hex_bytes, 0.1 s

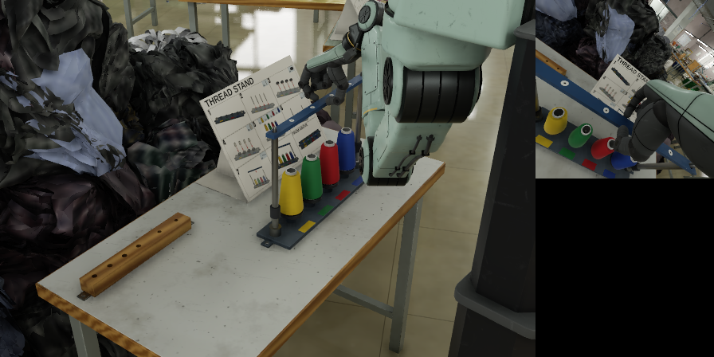R 129 647 1452, -1 100 1, -80 -1 60, 11, tips 23 35 129, 24 75 131, 8 54 76, -14 52 67. Camera 1695, -1 51 86, 100 1 0

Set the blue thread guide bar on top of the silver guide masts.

7F980E76D800800800E2F8007E58027FB81C7FF8007FF8168007F381A
